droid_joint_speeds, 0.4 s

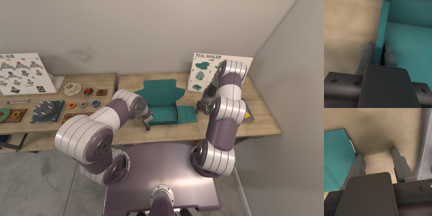R joints 20 60 9 97 -10 16 -11, 425 -331 864, -4 -3 -100, 1 -100 3, 55. L joints -26 16 86 66 -122 25 143, 427 97 876, 52 15 -84, 0 -99 -17, 21. Torso joints 813. Base. Camera 7 -4 1673, 50 -3 -86, -6 -100 0

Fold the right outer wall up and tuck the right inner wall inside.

[-0.04, -0.05, 0.02, 0.06, -0.01, -0.02, 0.05, 0.41, 0.00, 0.00, 0.00, 0.00, 0.00, 0.00, 0.00, 0.81, 0.000, 0.000, 0.000, 0.000]
